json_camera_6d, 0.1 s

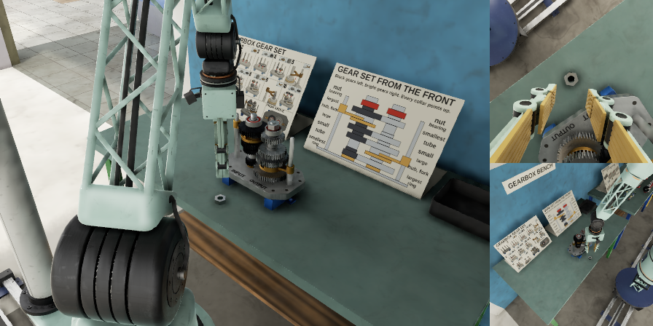R -61 0 1207, 1 84 55, -5 -54 84, 52. Camera 798, 0 -83 -55
{"arm": {"position": [-0.061, 0.000, 1.207], "rotation": [-0.999, 0.033, -0.034, -0.047, -0.545, 0.837], "gripper": 0.052}}

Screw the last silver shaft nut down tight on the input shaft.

{"arm": {"position": [-0.068, 0.034, 1.227], "rotation": [-0.953, 0.169, -0.252, -0.303, -0.524, 0.796], "gripper": 0.052}}
